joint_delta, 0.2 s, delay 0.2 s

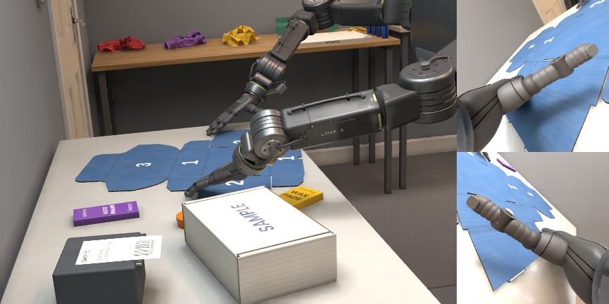R joints 95 53 -120 102 49 -29 61, 572 -203 783, 7 11 -99, 95 29 9, 81, tips 102 1 26, 22 122 80, 3 128 86, -15 122 82, -32 104 71. L joints 71 41 -78 51 111 -48 -43, 669 281 783, 2 -12 -99, -78 62 -9, 81, tips 103 -2 27, 23 -122 80, 3 -128 86, -15 -121 82, -32 -103 71. Torso joints 618. Base. Camera 808 1506 1270, -11 -95 -29, -99 14 -7

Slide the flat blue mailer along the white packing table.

R512559483545505510465500t501499500i500500500m502496504r500500500 L497541480599468529572500t500502499i500501501m503503503r500500500 B500500500
